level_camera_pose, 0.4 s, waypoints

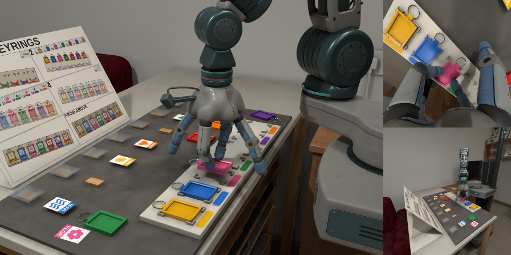R 48 372 709, 1 100 0, 45 0 89, 26, tips 0 -22 156, 98 0 156, 0 23 156, -98 0 156. Camera 1276, 0 39 92, 100 0 0
R512593427501600500545500589026t500500500i500500500m500500500r500500500

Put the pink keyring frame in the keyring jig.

R512596427501600500545500589011t500510495m500482491r499500500
